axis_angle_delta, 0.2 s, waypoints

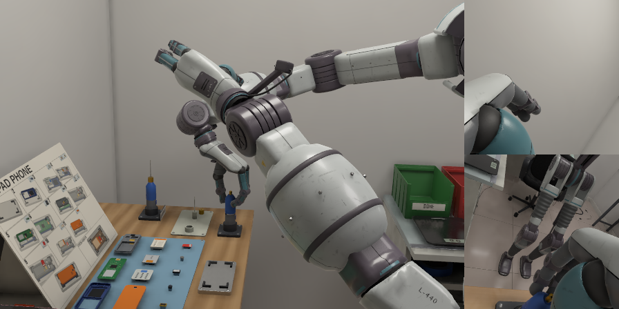R 633 -280 103, 0 -2 -100, -92 39 -1, 20, tips 20 35 153, 35 75 155, 9 76 154. L 633 106 515, 16 -99 0, -89 -14 -42, 119, tips 21 14 152, 30 -130 154, 6 -130 154. Base. Camera 423 1155 630, 14 -95 -27, -99 -15 2

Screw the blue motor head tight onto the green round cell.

right position: -0.1 -0.1 -0.2; rotation: 0.01 -0.01 -1.00 26.0; gripper: 0.5; thumb: 0.4 1.9 -0.5; index: -0.2 -1.1 -0.3; middle: 0.0 -0.6 -0.2
left position: 0.0 0.0 0.1
base: 0.0 0.0 0.0
